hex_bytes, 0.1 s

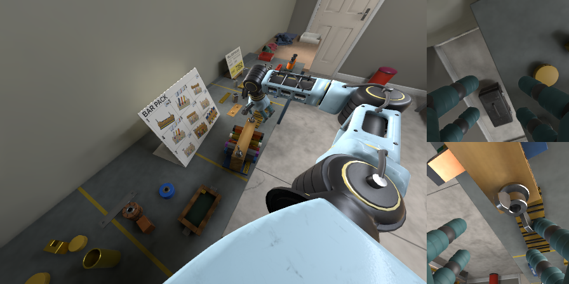R 224 429 540, 36 89 28, -61 0 79, 64, tips 18 -38 131, 19 42 131, -19 38 131, -19 -38 131. L -617 400 -89, 0 100 0, 81 0 58, 38, tips 19 27 131, 19 -26 131, -19 -27 131, -19 27 132. Base. Head -35 50. Camera 580, 0 76 65, 100 0 0

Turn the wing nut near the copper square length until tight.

7EC79880B7E88187D26DB8008008008008008008008008008008008007FC8047FC800800800A87800800800800800800800800800800800800800800800800800
